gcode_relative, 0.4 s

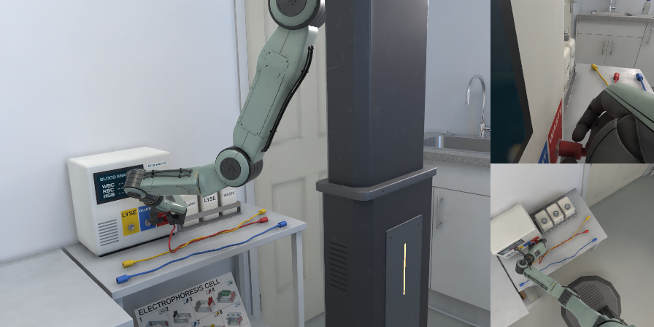R 661 69 66, 53 -8 -85, -16 -99 0, 13, tips 23 34 129, 23 79 130, 8 53 90, -13 48 82. Base. Camera -609 738 550, 76 -62 -21, -64 -77 -5

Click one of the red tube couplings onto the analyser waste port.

G91 G1 X-27.6 Y25.5 Z26.7 A-0.3 B0.5 C11.1 S13.4
M100 (ring) 0.0 0.1 -2.9
